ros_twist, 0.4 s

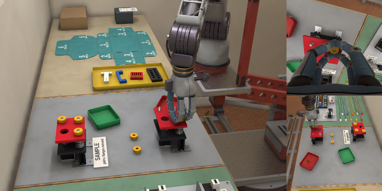R 587 528 917, 0 -1 -100, -23 97 -1, 0, tips 19 -5 146, 18 5 146, -18 5 147, -18 -5 146. Camera 839 1392 1502, -14 -86 -50, -99 16 0

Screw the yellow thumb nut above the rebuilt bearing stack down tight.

twist: {linear: {x: 0.000, y: 0.000, z: 0.000}, angular: {x: -0.02, y: -0.02, z: -2.21}}
gripper: {position: 0.000}
thumb: {thumb_x: 0.000, thumb_y: 0.000, thumb_z: 0.000}
index: {index_x: 0.000, index_y: 0.000, index_z: 0.000}
middle: {middle_x: 0.000, middle_y: 0.000, middle_z: 0.000}
ring: {ring_x: 0.000, ring_y: 0.000, ring_z: 0.000}
